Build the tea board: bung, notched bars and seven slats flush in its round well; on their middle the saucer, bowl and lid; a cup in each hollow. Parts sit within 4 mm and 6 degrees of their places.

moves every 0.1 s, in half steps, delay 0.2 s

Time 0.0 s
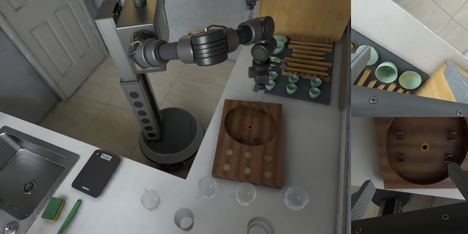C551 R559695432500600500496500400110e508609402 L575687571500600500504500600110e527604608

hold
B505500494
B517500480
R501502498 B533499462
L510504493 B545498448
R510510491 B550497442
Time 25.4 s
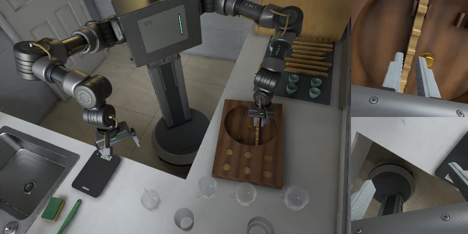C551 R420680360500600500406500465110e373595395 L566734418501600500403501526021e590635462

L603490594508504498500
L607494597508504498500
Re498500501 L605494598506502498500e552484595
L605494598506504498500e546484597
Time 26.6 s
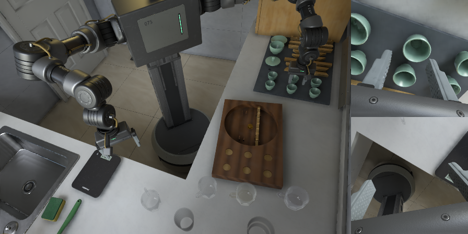C551 R420680360500600500406500465110e373594395 L628730478505599513406500533053e614629518

L582496620508504498500
L575496624505504496500
L571494625505504496500
L567494626505502496500
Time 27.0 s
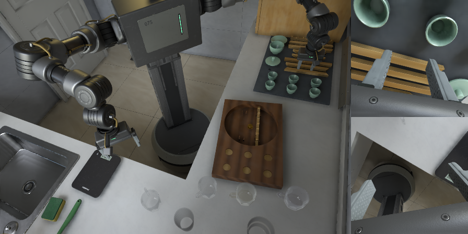C551 R420680360500600500406500465110e373595395 L642729499506598516406500535053e614631535

L565496627507502496500
L563496627507504496500
L566496629508504498500
L566494630508504498500
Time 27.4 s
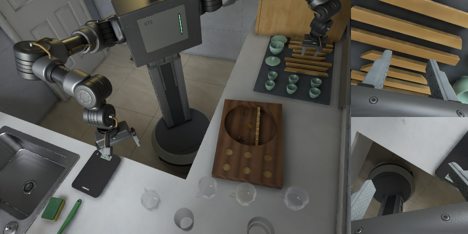C551 R420680360500600500406500465110e373595395 L655728525508598520407500537053e611633549

L565494625
L563496625505504496500
L554496605505504496500
L537496568505502496500
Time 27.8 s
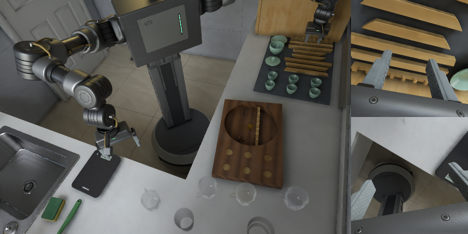C551 R420680360500600500406500465110e373595395 L669727554510597524408500540053e610635554

L520498532
L511502517
L509502516502500499500
L511498517
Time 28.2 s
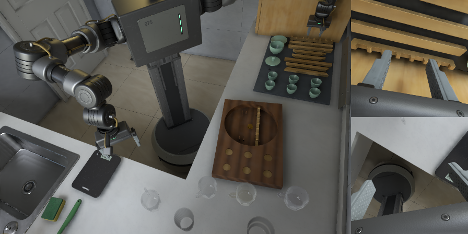C551 R420680360500600500406500465110e373595395 L673727562511596525408500540053e610635552

L513496521502500499500
L513498521
L512500519501502498500
L511500522
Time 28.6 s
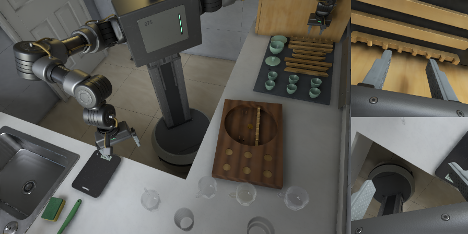C551 R420680360500600500406500465110e373595395 L675727566511596526408500540053e611636550

L507498515
hold
hold
hold
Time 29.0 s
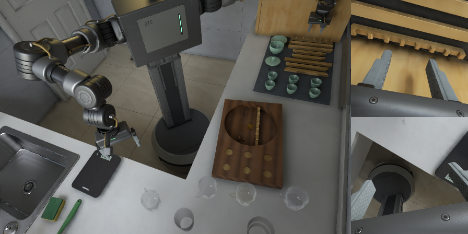C551 R420680360500600500406500465110e373595395 L677727569512596526409500541053e611636549

L501510502
L504522505
L505542511
L507558515
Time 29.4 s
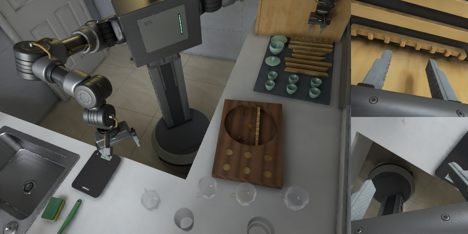C551 R420680360500600500406500465110e373595395 L677730569512596527409500541053e611637548

L505560517e496546480
L505552515e495550485
L503536511e495542491
L502526508
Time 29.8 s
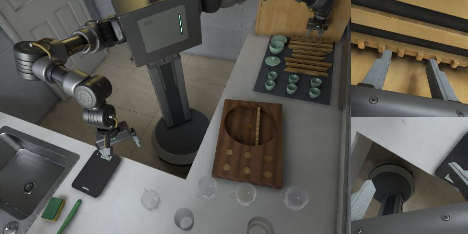C551 R420680360500600500406500465110e373595395 L678740572512596527409500541053e611646543

L501512504
hold
hold
L501500502500500500485
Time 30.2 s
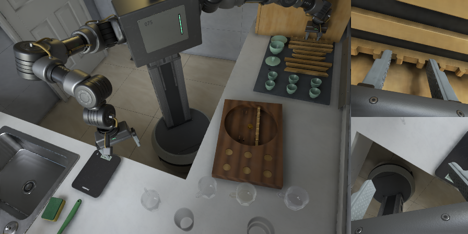C551 R420680360500600500406500465110e373595395 L679744573512596527409500541053e611650543

hold
L500500500
hold
hold
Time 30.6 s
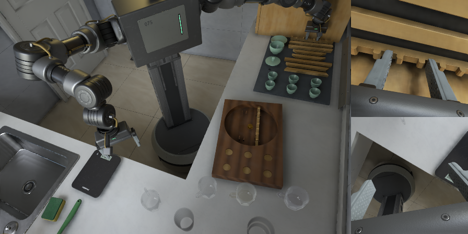C551 R420680360500600500406500465110e373595395 L679744573512596527409500541042e611650542

hold
L498498501500500500495
hold
hold
L500500500
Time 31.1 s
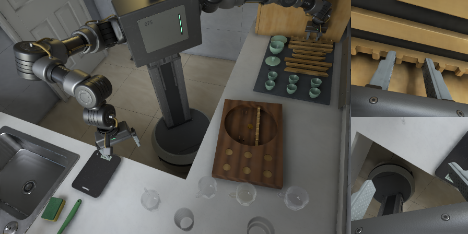C551 R420680360500600500406500465110e373595395 L679743573512596527409500541041e611650543

hold
hold
L500484500
L500466500
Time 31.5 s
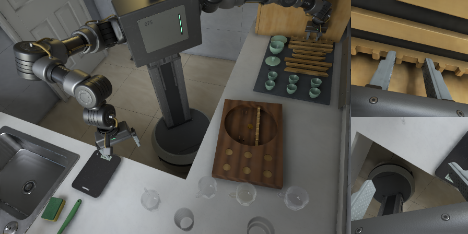C551 R420680360500600500406500465110e373595395 L679743573512596527409500541041e611650542

L499446498
L493436492500498500500
L475440466500490500500
L456452438500480500500
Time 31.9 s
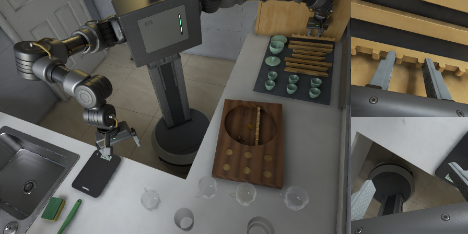C551 R420680360500600500406500465110e373595395 L679734572512596526409501540041e611642545

L438470406501472502500
L431484389501468502500
L426494378500466500500
L425498376498464501500
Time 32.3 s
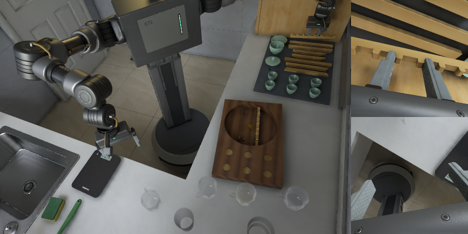C551 R420680360500600500406500465110e373595395 L668727556508596528403501524041e610635552

L423500377498464501500
L423502377499464502500
L423502377501464502500
L423502375500462500500
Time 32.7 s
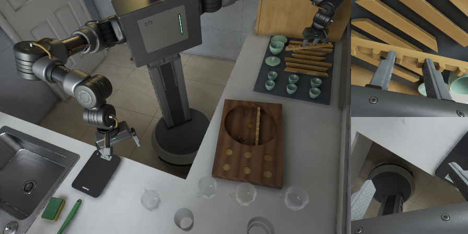C551 R420680360500600500406500465110e373595395 L651727528500596529400501497041e612634546

L421502377498464501500e512494430
L419502376498464501500e509484420
L418500380499464502500e504482417
L414502382498464501500e502484418
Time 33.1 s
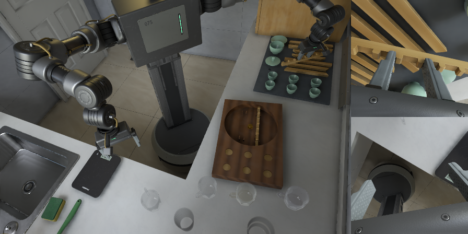C551 R420680360500600500406500465110e373594395 L638727507494596528403501476041e614633532

L410500389500464500500e500490423
L405500393500464500500e494492425
L399500399499464502500e493500433
L393500403499464502500e490494432
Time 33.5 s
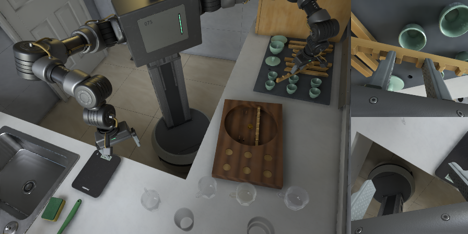C551 R420680360500600500406500465110e373595395 L620727483488596525412502452041e614631516

L391502407498464501500e489494434
L389500408498464501500
L389500410498464501500
L387500409500464500500
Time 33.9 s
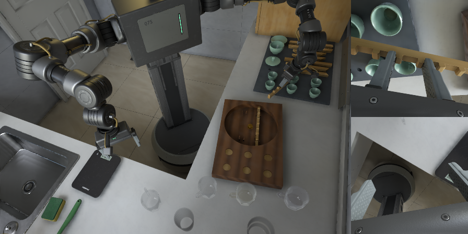C551 R420680360500600500406500465110e373595395 L599727464482596521426501432041e611630502

L388502411500464500500
L389500410498466501500
L389500410498464501500
L392500411500464500500e457512421
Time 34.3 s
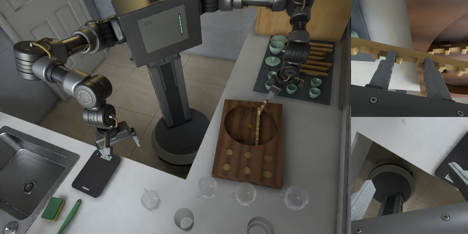C551 R420680360500600500406500465110e373595395 L574727443477596515448501415041e606634487

L394504413500466500500
L402508417498470501500
L420522434498474501500
L442530453498480501500
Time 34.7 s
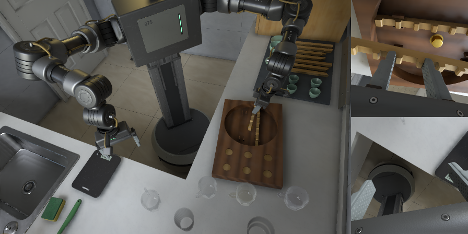C551 R420680360500600500406500465110e373595395 L555728428475596510466501406041e597637471

L470532476
L491526492
L500516500
hold
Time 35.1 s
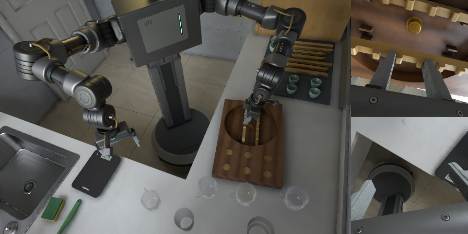C551 R420680360500600500406500465110e373595395 L548734421474596507475500403041e592642465

hold
hold
L497508503
L495518506
L493524506
